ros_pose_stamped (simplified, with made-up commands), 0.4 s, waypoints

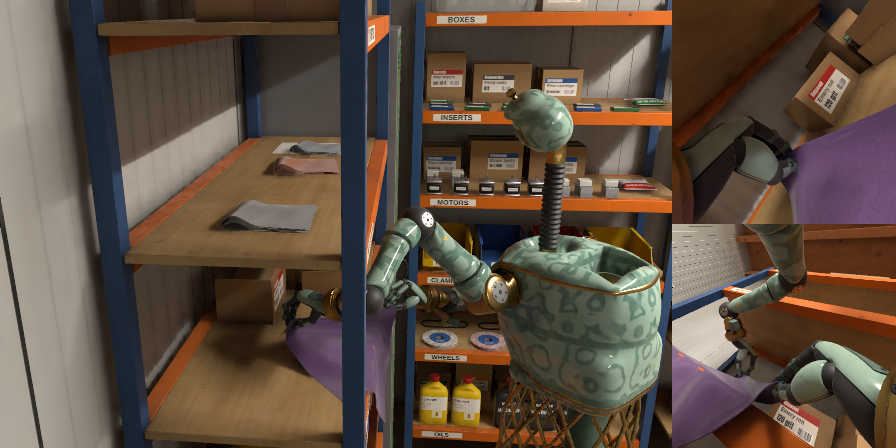R 263 301 1209, 6 96 -28, 6 27 96, 0, tips 11 35 104, 16 42 105, 3 41 105. L 267 557 1246, 50 23 -84, -81 -23 -54, 0, tips 14 -36 102, 18 -48 105, 4 -48 104. Camera -743 1250 1856, 74 -59 -31, -62 -78 -1
right_pose: {position: {x: 0.2627, y: 0.3013, z: 1.2095}, orientation: {x: 0.041, y: 0.798, z: 0.602, w: 0.007}}
right_gripper: {position: 0.0000}
right_thumb: {thumb_x: 0.0110, thumb_y: 0.0347, thumb_z: 0.1042}
right_index: {index_x: 0.0161, index_y: 0.0419, index_z: 0.1049}
right_middle: {middle_x: 0.0031, middle_y: 0.0411, middle_z: 0.1046}
left_pose: {position: {x: 0.2671, y: 0.5573, z: 1.2458}, orientation: {x: -0.773, y: 0.566, z: -0.138, w: 0.252}}
left_gripper: {position: 0.0001}
left_thumb: {thumb_x: 0.0144, thumb_y: -0.0356, thumb_z: 0.1021}
left_index: {index_x: 0.0183, index_y: -0.0484, index_z: 0.1046}
left_middle: {middle_x: 0.0036, middle_y: -0.0482, middle_z: 0.1042}

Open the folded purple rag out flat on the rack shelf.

right_pose: {position: {x: 0.2626, y: 0.3008, z: 1.2095}, orientation: {x: 0.041, y: 0.798, z: 0.601, w: 0.006}}
right_gripper: {position: 0.0270}
right_thumb: {thumb_x: 0.0125, thumb_y: 0.0193, thumb_z: 0.1040}
right_index: {index_x: 0.0175, index_y: 0.0595, index_z: 0.1051}
right_middle: {middle_x: 0.0031, middle_y: 0.0584, middle_z: 0.1055}
left_pose: {position: {x: 0.2670, y: 0.5573, z: 1.2458}, orientation: {x: -0.773, y: 0.566, z: -0.138, w: 0.252}}
left_gripper: {position: 0.0000}
left_thumb: {thumb_x: 0.0144, thumb_y: -0.0474, thumb_z: 0.0971}
left_index: {index_x: 0.0173, index_y: -0.0382, index_z: 0.1004}
left_middle: {middle_x: 0.0037, middle_y: -0.0452, middle_z: 0.1030}
